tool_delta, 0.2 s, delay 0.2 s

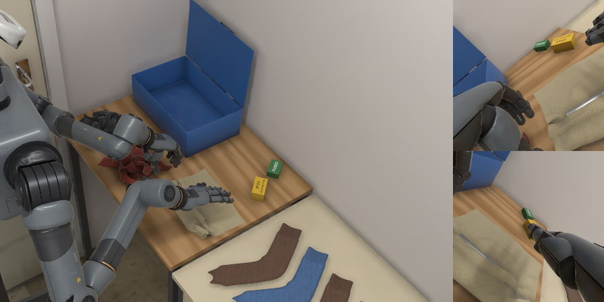R 8 1373 1129, 12 99 7, 81 -14 56, 27, tips 58 103 74, 33 140 100, 6 153 102, -22 144 97. L -93 1360 1298, 0 100 0, -81 0 -59, 46, tips 17 -15 123, 26 -78 125, 6 -78 125, -15 -78 121. Base. Camera 2242, 5 70 71, 100 -7 0

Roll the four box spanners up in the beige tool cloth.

R553474518478500502501t500500500i500503496m500500500r500500500 L500500500500500500501t500500500i500500500m500500501r500500500 B500500500
